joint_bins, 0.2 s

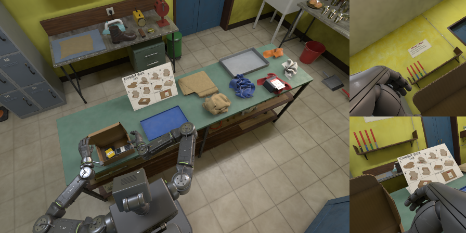R joints 86 43 -107 129 5 -81 166, 534 -77 1018, 62 59 -52, 72 -68 10, 49, tips 13 9 105, 17 70 106, 3 70 105, -11 71 102, -22 69 93. L joints 59 60 -71 125 -21 -48 100, 583 156 1091, 80 -28 -54, -55 2 -83, 42, tips 12 -12 104, 18 -67 105, 3 -67 105, -10 -67 102, -23 -69 92. Torso joints 727. Base. Camera -109 -87 2177, 47 -24 -85, -48 -88 -1

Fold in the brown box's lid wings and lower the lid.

128 128 128 128 128 128 128 155 128 128 128 128 128 128 128 128 128 128 128 128 128 128 128 136 151 131 113 172 169 131 144 128 128 128 128 128 128 128 128 128 128 128 128 128 128 128 128 128 128 128
